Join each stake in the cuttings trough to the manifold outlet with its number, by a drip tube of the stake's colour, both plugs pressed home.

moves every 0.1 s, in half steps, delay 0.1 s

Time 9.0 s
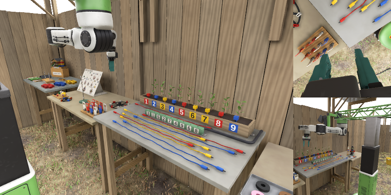C518 R437552568496600509524509403044e376494510

R545560562507538506500e549572547
R545560560508536508500e551572543
R543560560508536510500e552558539
R543556560510536511500
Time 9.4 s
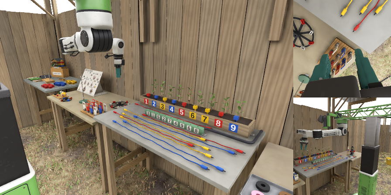C518 R446564579493599513500513401044e384505517

R544556558510534511500
R544554558511534513500
R542554557513534513500
R540550555513532515500
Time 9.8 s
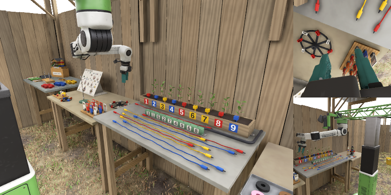C518 R455576591489597522473519405044e396511525

R537546552512530517500
R537544550514530518500e556506526
R536544548514530518500e553508521
R533538543516530520500e549506518
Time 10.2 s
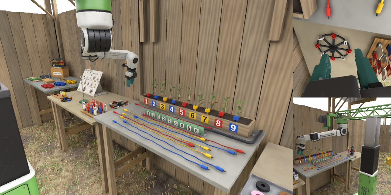C518 R464587602484593534451522416044e409514531

R529532536516528520500
R525528533515528522500
R524528530515526522500
R523528526515524524500
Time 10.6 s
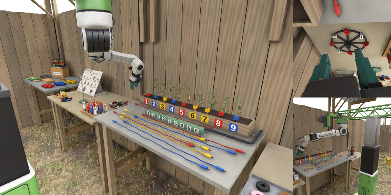C518 R470594610478585547431521431044e419515535

R518524521514524526500
R515524516514524526500
R511524513516522526500
R510530509516520526500
